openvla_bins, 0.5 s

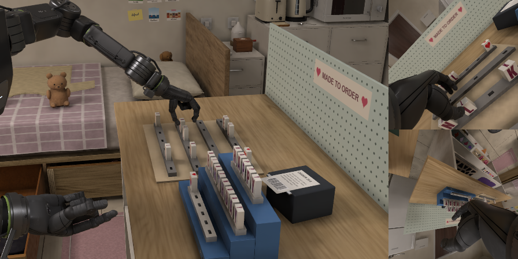R -134 121 754, 96 -27 2, 9 39 92, 29, tips 12 11 104, 12 68 105, 5 37 62, -9 34 56, -18 33 50. L -25 -29 1497, 18 89 41, -97 24 -9, 36, tips 13 -15 104, 20 -63 106, 5 -64 105, -9 -34 56, -18 -32 50. Base. Camera 627, 1 -92 -38

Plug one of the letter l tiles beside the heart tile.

128 128 128 128 128 128 92 128 128 128 128 128 128 128 128 128 128 128 128 128 128 128 128 144 135 128 128 128 79 128 124 128 128 133 128 128 132 128 128 128 128 128 128 128 128 128 128
